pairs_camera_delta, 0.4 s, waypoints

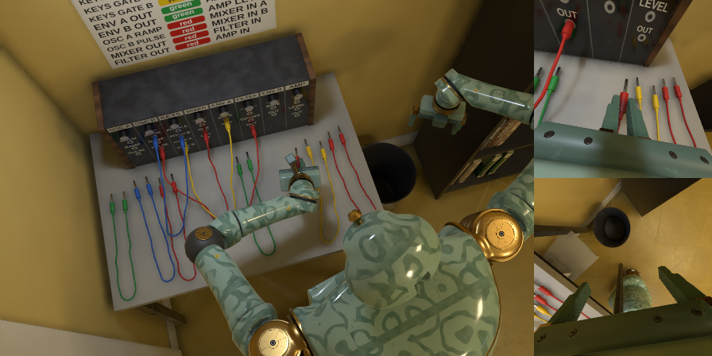R 476 -150 1427, 6 36 93, 97 20 -14, 110. L 90 -44 1464, -2 -48 88, 99 -11 -4, 13. Base. Camera 2227, -6 -36 -93

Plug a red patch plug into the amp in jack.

R: position x=+0 y=+0 z=+0 | L: position x=+12 y=-59 z=-59 rotation rx=-0.2 ry=-2.3 rz=-5.2 grip=-12 | base forward=+0 left=+0 turn_left=+0.0
